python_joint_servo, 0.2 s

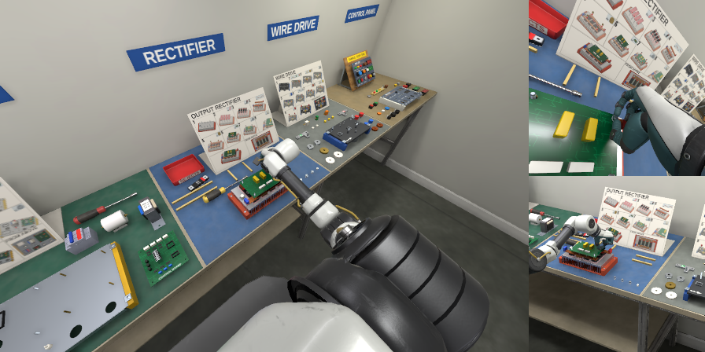R joints 10 32 93 19 -63 19, 507 -446 83, 8 -3 -100, 96 -27 8, 0, tips 16 36 106, 22 56 108, 7 44 67, -10 41 59, -21 40 54. Torso joints 447. Base. Head -39 48. Camera 52 -56 698, 52 -42 -75, -63 -77 0
arm.servo_j([0.172, 0.551, 1.622, 0.323, -1.094, 0.328])
arm.gripper.move(0.000)
arm.move_thumb(0.016, 0.036, 0.106)
arm.move_index(0.022, 0.056, 0.108)
arm.move_middle(0.007, 0.044, 0.067)
arm.move_ring(-0.010, 0.041, 0.059)
arm.move_little(-0.021, 0.040, 0.054)
torso.move(0.447)
base.move(0.000, 0.000, 0.000)
head.move(-0.685, 0.838)

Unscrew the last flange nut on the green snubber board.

arm.servo_j([0.190, 0.671, 1.575, 0.749, -1.043, -0.124])
arm.move_thumb(0.019, 0.046, 0.100)
arm.move_index(0.021, 0.044, 0.101)
arm.move_middle(0.007, 0.044, 0.064)
arm.move_ring(-0.010, 0.042, 0.057)
arm.move_little(-0.021, 0.041, 0.052)
